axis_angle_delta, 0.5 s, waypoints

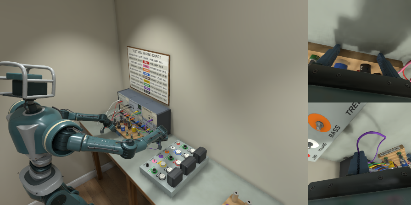R 623 -370 896, 36 40 -84, -75 67 0, 3. L 610 76 815, 48 -12 -87, 24 97 0, 95. Base. Camera -278 -1027 1779, 71 54 -44, 60 -80 -2

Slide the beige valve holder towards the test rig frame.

right position: 0.0 0.0 0.0; rotation: 0.40 0.53 0.75 0.1; gripper: 0.0
left position: 0.4 0.0 0.0; rotation: -0.51 -0.75 0.42 0.7
base: -0.1 0.0 0.0
